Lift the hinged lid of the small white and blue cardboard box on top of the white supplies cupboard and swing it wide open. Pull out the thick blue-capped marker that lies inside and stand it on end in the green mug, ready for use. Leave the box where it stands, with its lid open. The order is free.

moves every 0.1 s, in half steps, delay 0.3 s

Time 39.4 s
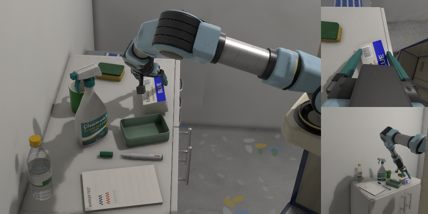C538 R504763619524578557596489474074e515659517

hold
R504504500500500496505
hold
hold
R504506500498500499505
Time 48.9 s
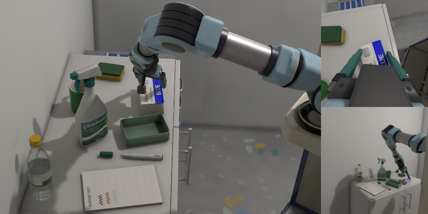C538 R503764620514581557596504471074e517654519

R510512495495502473500
R508510496495502473500
R508508496495500474500
R508506496495500479500
R508508496497500486500
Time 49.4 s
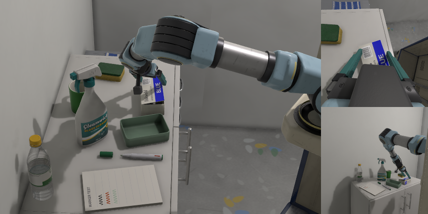C538 R503762620527577558595490470074e515661516

hold
hold
hold
hold
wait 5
R505506498496502494508
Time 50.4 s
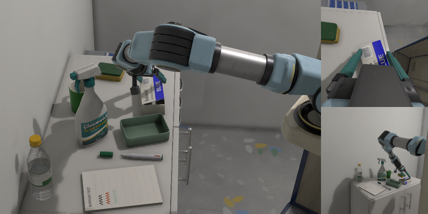C538 R503761620532575558594483470074e514664515

R505502498
R505498498
R504496500497500497510
R504494500
R504494500
R504494500
hold
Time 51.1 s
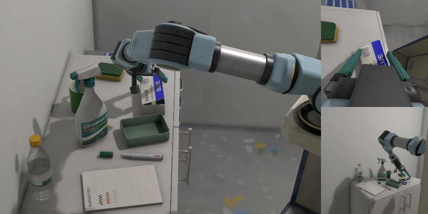C538 R504760620535575556593479470080e514663516

hold
hold
hold
R500500500499490504500
R500502500495478507500
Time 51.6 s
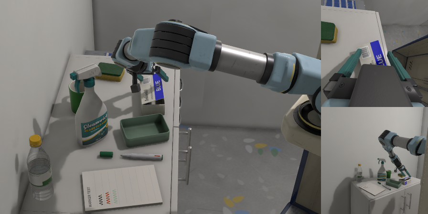C538 R504760619535575556593479470080e514662516

R501502498493466508500
R499502497491456512500
R499502497491450514500
R500504496489448513500
R496506494489450513500
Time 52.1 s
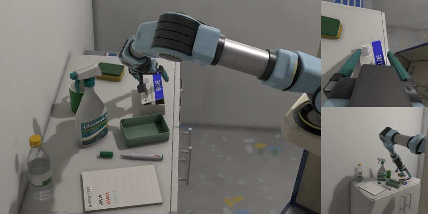C538 R504761619516580559599485495080e518651518

R495506496491454514497
R495504496491464512500
R497502497495476509500
R499504497496488505500
R498506499
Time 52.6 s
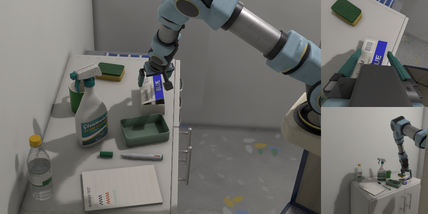C538 R503762618484584552593496536080e531633540

R498508499500500500497
R499510497
R503510499501500498497
R503510499
R503510499500500496500
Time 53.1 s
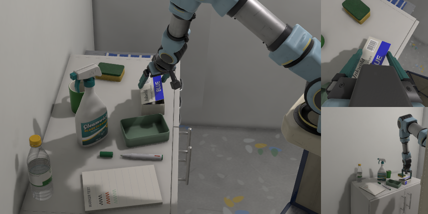C538 R502763618476584549590500543074e533632544

R503508499499500491500
R504506500500500483500
R502504501503500475500
R502502501504500467500
R502500501502500460500
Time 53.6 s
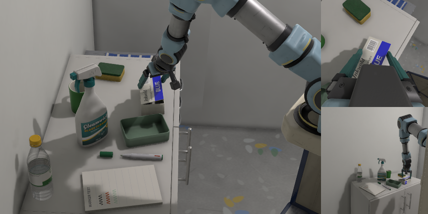C538 R501763618478585548590499543074e533632543

R500500500503502456500
R500500500505500457500
R498502499505500457500e467552473
R500502500505500459500
R500504500503502463500
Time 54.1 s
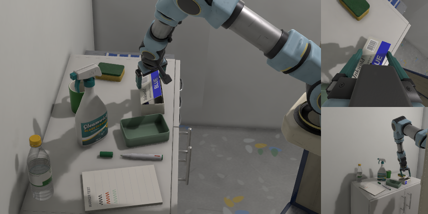C538 R500760618503586550586472543074e525639531

R500506500502502471500
R503510499503500482500
hold
hold
hold
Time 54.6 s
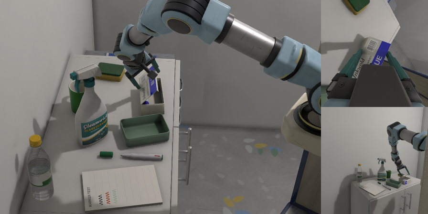C538 R499758618527581552574448542074e521647529

hold
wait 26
R504512500
R504506500
R504498500501502496506
R503490497
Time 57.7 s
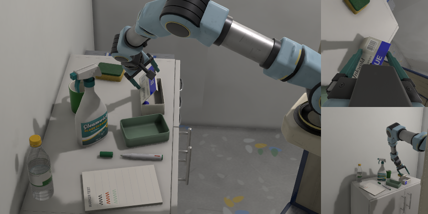C538 R499758618528580553573446542074e521648529

R503486497500500500500
R503482497499502508500
R505480498497508518500
R508476496494512528500
R513470494492516538460
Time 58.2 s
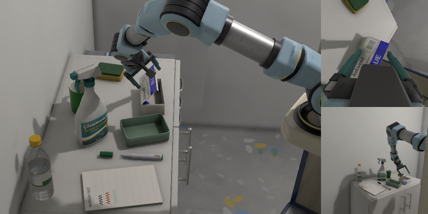C538 R499755617528581552574448541080e522645528

R520472492492518544460
R523478489491518548460
R528482487491518548460
R531486486489518547460
R531488486489518547460
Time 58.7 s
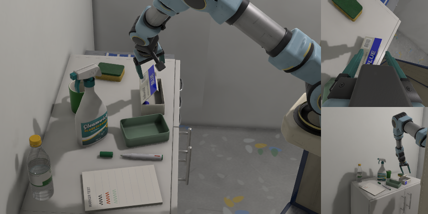C538 R503749615504590544593481531058e534627534

R533492487491518548460
R529502485491516546500
R526512486491516541500
R519512488493512531500
R512508492494508521500
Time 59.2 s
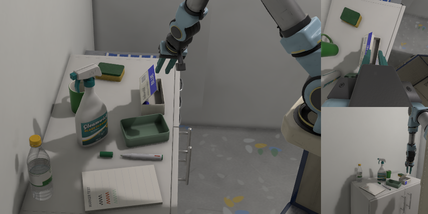C538 R512747611468586539595530513008e557612553

R506504496498504512500
hold
hold
hold
R494514500
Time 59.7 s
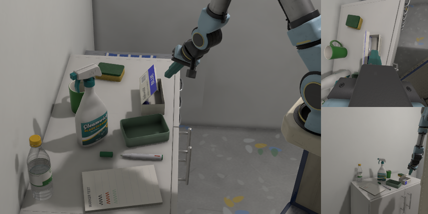C538 R515749610458582538590543507000e567613564

R485528499
R480540497
R475546497500498500500
R475548499
R477548498
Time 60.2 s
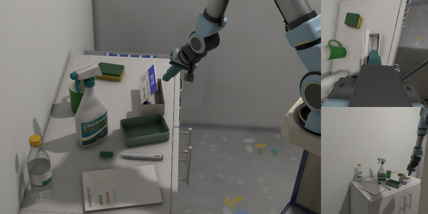C538 R512754610458582538590543507000e562617566

R481540499
R485530499
R496512499501500498500
R502498501500500496513
R498492499500500496500
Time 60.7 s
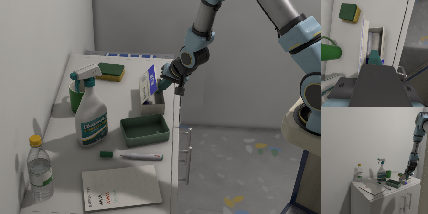C538 R506766609458583538590543507000e554628570

R492492499501500496526
R488492498501500496500
R488492498500500496522
R485494499500500494500
R485494501502500494519
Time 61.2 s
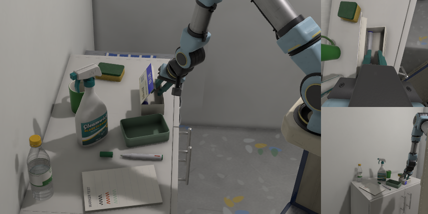C538 R504765609461584538592539507027e551627566

R486494497501500496500
R487494500500500496519
R485494499500500496500
R488496498501500496517
hold
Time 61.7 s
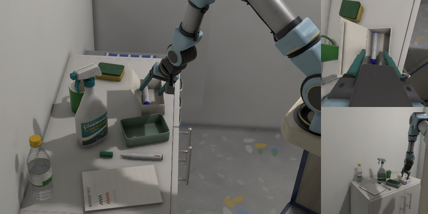C538 R499764609465586538594534508067e547626561

R498498499
hold
R502498501
R506500502
R508502501500500500460
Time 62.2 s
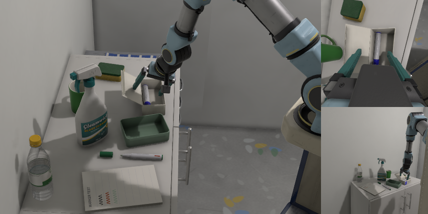C538 R498764608467586538594533508080e545627558

R511502500500500500460
R511502500501500498460
R512502502502502488460
R513504500506502479460
R510500495512502473460
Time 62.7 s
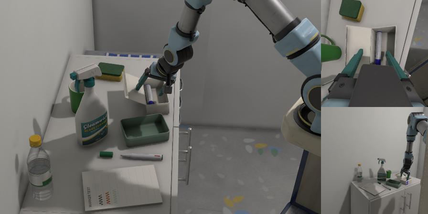C538 R500764609467586539594533508060e545627559

R513498494518504470460
R505496493517502472466
R498498495509502476500
R497500497504502482500
R501500498503500493500
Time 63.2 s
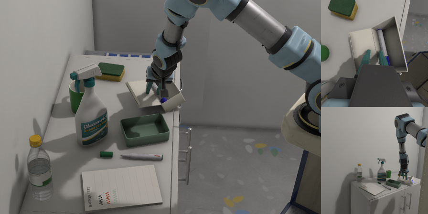C538 R503765608491587549599506508011e528634532

hold
R502498501
hold
hold
hold
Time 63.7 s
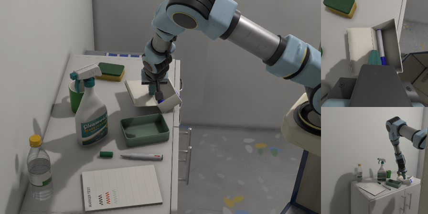C538 R502765607496586550600500508000e524639524

R512500502498496499500
R520502503496492499500
R524502505496492500500
R522502504496490500500
R523500507496490499500
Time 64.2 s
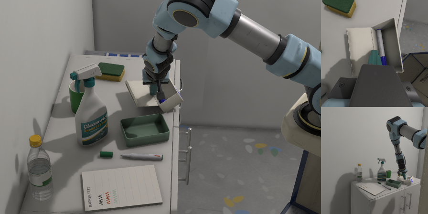C538 R505766608494587548599500512000e526637527

R524502505496492499500
R525504503496492499500
R522502504498492499500
R522504504497492501500
R523508502496492500500
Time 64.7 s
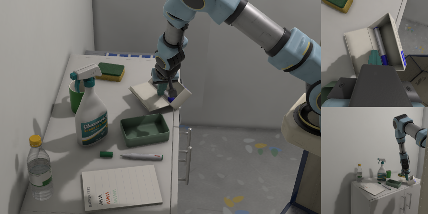C538 R511766609491589545598500520000e531632537

R524508505496492499500
R520510503496492499500
R516512502498494499500
R513514500497496501500
R509516499
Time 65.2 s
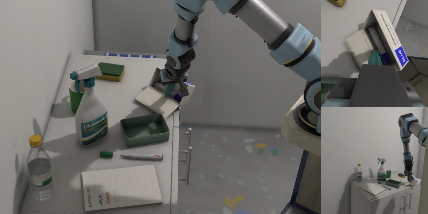C538 R516769610488590542596500527000e536630547

R508516501
R504510500
hold
hold
hold
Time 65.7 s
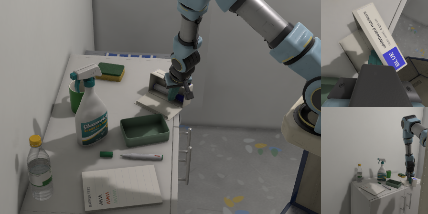C538 R519773610487591541596501529000e537632552

R493494489
R486488480
R484482479500498500500
R485478482500496500500
R489468485497490501500
R493458489497484501500
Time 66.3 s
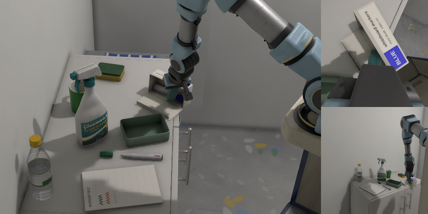C538 R516771607487591540596501529000e536630548

R500444496497476503500
R501438496494470504500
R504434501492468505500
R506440502492468505500
R505462504497480503500
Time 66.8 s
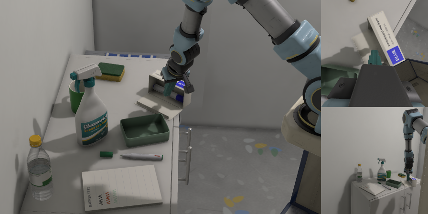C538 R515760605480591536590503543000e549618551

R501486503
hold
R500500500e496500499
Re493500495
Re494500493
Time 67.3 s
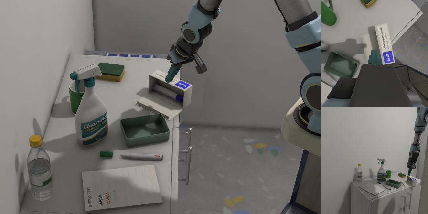C538 R515750605472592528581507559000e563612558

Re496500494
Re494500493
Re493500491
R502498501498500499500e489502489
R502498501e488502487
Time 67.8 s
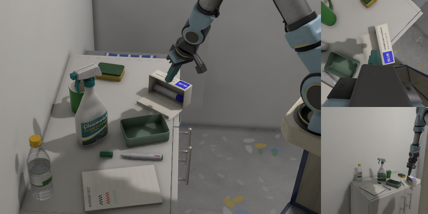C538 R515750605472592528581507558000e561612557

Re483502483
Re477504476
R502498505499496502540e481504482
R511496521497484503540e506504513
R522494538494474504540e527504542
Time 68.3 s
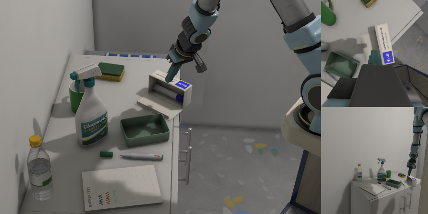C538 R515750605472592528581507558000e557612552

R527498547494470504540e528510551
R523502543494472504540
R518502532497480503540
R511498521497486501537
R505498508
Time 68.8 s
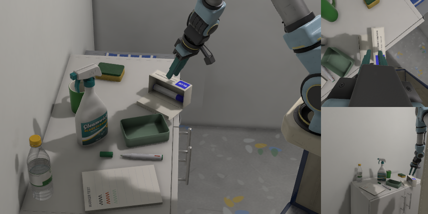C538 R520750614465592518568512573031e561615561

hold
hold
hold
hold
hold
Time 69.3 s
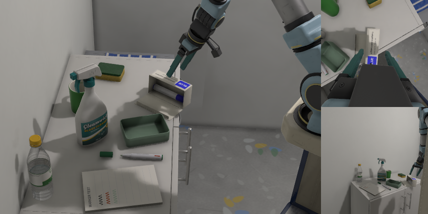C538 R522750618463592513561514578072e561616563

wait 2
R493508495505498498497
R487520495508498495500
R482528496509498493497
R482528497508496495500
R485528499506498496500
R489526502
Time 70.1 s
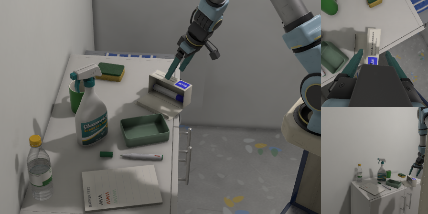C538 R520753617465592516561509579066e558618563

R490526505
R492522505
R497512503
hold
R500498500
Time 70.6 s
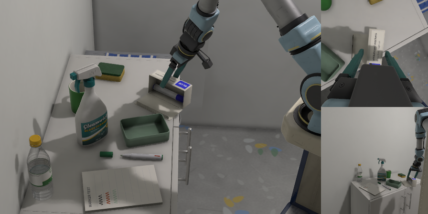C538 R516762617467593519560505580066e554624566

R500498500500500500497
hold
R501498498500500500497
R501498498
R500498500500500500497
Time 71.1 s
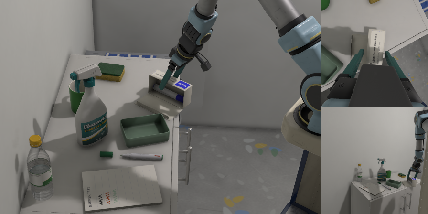C538 R515762618467593519560505580063e554624566

hold
R502498501500500500497
hold
R501498498500500500497
hold
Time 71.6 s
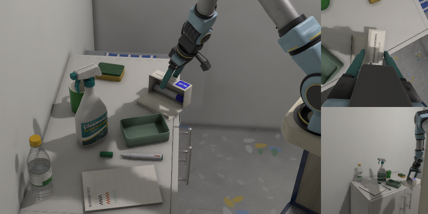C538 R515762618467593519560505580054e554624566

R500498500500500500497
hold
R502500501500500500497
hold
R500500500500500500497
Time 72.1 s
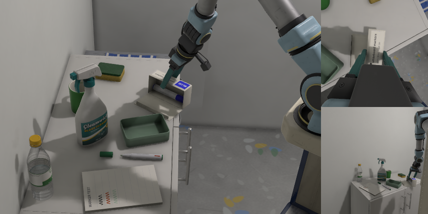C538 R515762618468593519560505580048e554624566

hold
hold
hold
R501494503497500503500e513496511
R502488505493502508500
R501484509490506509500
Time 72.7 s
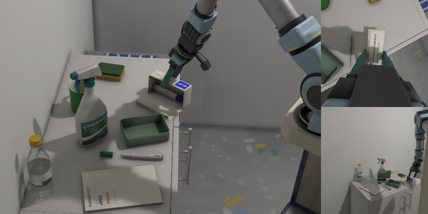C538 R515762618468593519560505580045e554624566

R498484510488508510500
R497486514485510511500
R496490516484514513500
R494494515484516515500
R495496513483516517500
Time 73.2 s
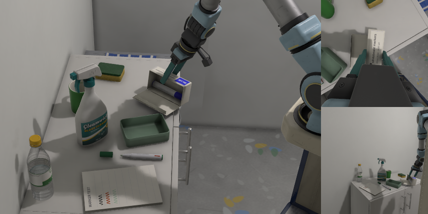C538 R515758621459591511564520574045e558623570

R494498511482518519500
R493498506484520520500
R494498504483522522500
R495500502483524523500
R494502498485524524500
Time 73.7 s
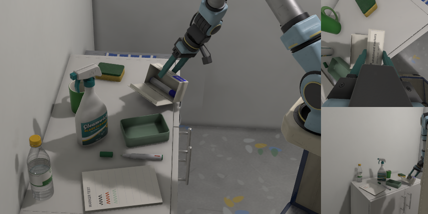C538 R513758624447585505570540559045e562627577

R495502496486524525500
R496502494486524525500
R495504490486524527500
R495506485488524527500e494526517
R494506483490524528500e483530511
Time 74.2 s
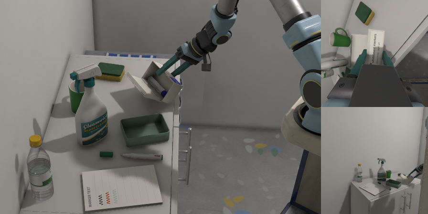C538 R511759623429570508568565532045e568631584

R494506483492524527500
R496506482494522528500
R495508479494522528500
R495510479494522528500e480548518
R496510477497520526500e465550508
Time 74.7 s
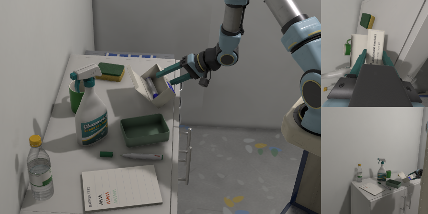C538 R510761618416551521553584512045e566639590

R494512476498516523500
R496512482498516523500
R499510487501514522500
R498510489501512520500
R496510492500510517500
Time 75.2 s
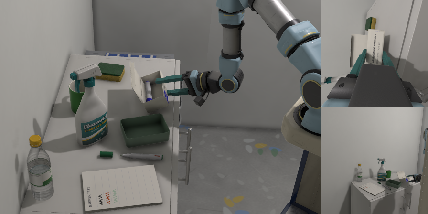C538 R508764613412533533536593501045e561653594

R500510494501506515500
R501508496500502513500
R501502498499502508500
hold
hold
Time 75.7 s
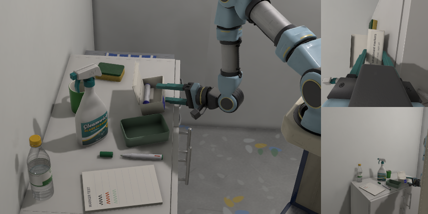C538 R508767611411520540521598499045e562666599

hold
R500504500
R500508500500498500510
hold
R501504498501500498500
hold
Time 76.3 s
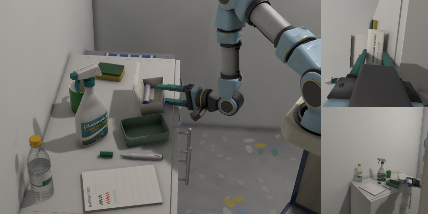C538 R508768611411518541520598499045e562668599

R503510499
R503508499
R501506498
hold
R503508499
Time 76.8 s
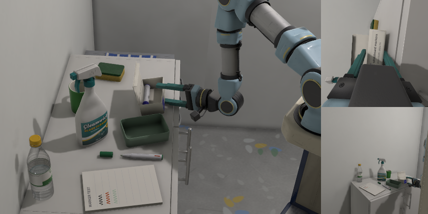C538 R508767611410517541519598500052e562667599

R507508498e489504494
R514506497e483502489
R521506495e485502490
R526508493e489502494
R528506493e498500499
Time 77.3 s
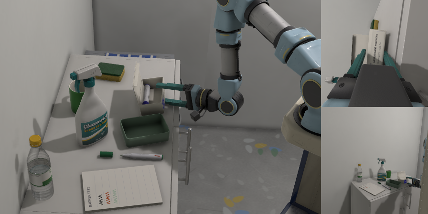C538 R508767611410517541519598500053e560667598

R531506492e505498504
R531504492e504500501
R529504492e504502501
R522504493e504500501
Re502500501
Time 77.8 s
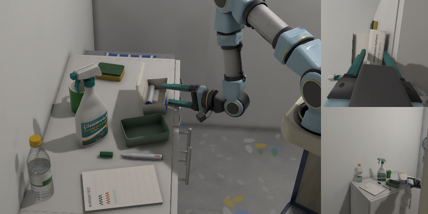C538 R514767610410517541519598500054e559668598

hold
hold
R505500498498500495500
R504496500498500493500
R498498499500500489500
